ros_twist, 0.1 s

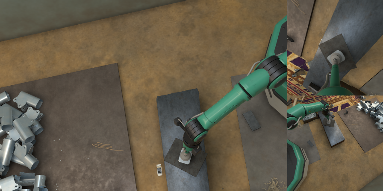R 690 250 110, 20 8 -98, -85 -48 -21, 0. Camera 714 606 1598, 6 -41 -91, -98 16 -14

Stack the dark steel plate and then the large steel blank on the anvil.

twist: {linear: {x: 0.002, y: -0.005, z: -0.026}, angular: {x: -0.20, y: -0.07, z: -0.05}}
gripper: {position: 0.000}
